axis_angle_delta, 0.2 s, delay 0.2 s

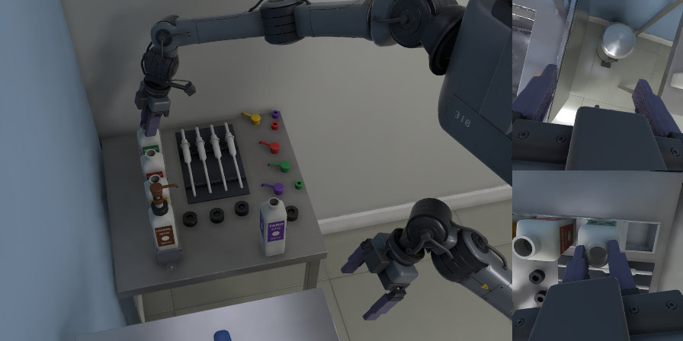R 415 -740 966, 29 -4 -96, -15 -99 -1, 27. L 350 -3 1124, 47 -15 -87, -30 -96 0, 94. Base. Camera 864 371 2243, -36 -51 -78, -81 58 0

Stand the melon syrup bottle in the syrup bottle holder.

right position: 0.0 0.0 -0.6; rotation: -0.80 0.29 -0.53 0.1; gripper: 4.6
left position: 0.0 0.0 0.0
base: 0.0 0.0 0.0
